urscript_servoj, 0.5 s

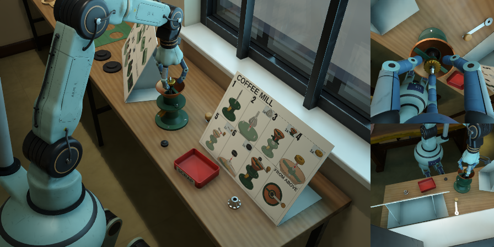R joints -5 12 96 -1 61 101, 461 40 187, 0 0 -100, -9 -100 0, 48, tips 0 -32 146, 28 16 146, -28 16 146. Torso joints 155. Camera -315 -752 988, 54 50 -67, 68 -74 -1
servoj([-0.0874, 0.2011, 1.6754, -0.0156, 1.0704, 1.7549])
rq_move(169)
set_thumb([0.000, -0.032, 0.146])
set_index([0.028, 0.016, 0.146])
set_middle([-0.028, 0.016, 0.146])
set_torso([0.155])

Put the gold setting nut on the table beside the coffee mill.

servoj([-0.0913, 0.2006, 1.6763, -0.0245, 1.0690, 2.2808])
rq_move(184)
set_thumb([0.000, -0.028, 0.146])
set_index([0.025, 0.014, 0.146])
set_middle([-0.024, 0.014, 0.146])
